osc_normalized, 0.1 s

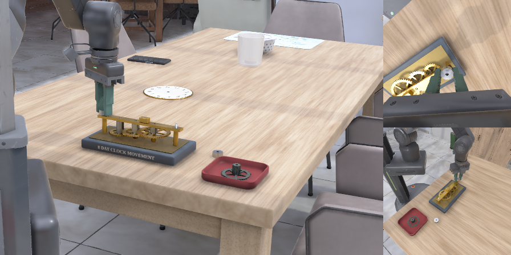R 405 -294 849, 0 0 -100, 94 35 0, 25. Base. Camera -1093 -39 1301, 90 -29 -31, -29 -95 4

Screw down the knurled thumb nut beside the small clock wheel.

[0.000, 0.000, 0.000, 0.001, 0.001, -0.327, 0.66, 0.000, 0.000, 0.000]
